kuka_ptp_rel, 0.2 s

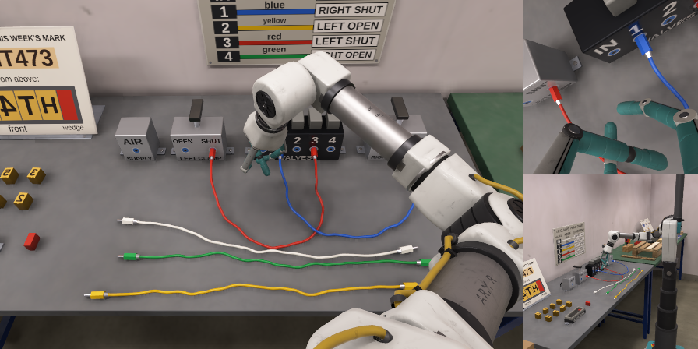R joints 45 52 -46 97 -119 75 8, 601 -231 954, 36 16 -92, -84 -39 -39, 43, tips 0 53 154, 13 7 200, -13 7 199. Torso joints 468. Base. Camera 40 -193 1594, 62 -7 -78, -13 -99 -2

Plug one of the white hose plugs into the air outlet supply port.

PTP_REL {A1 0.98, A2 -2.96, A3 -1.79, A4 1.30, A5 0.28, A6 1.09, A7 -3.50}
GRIP(43.2)
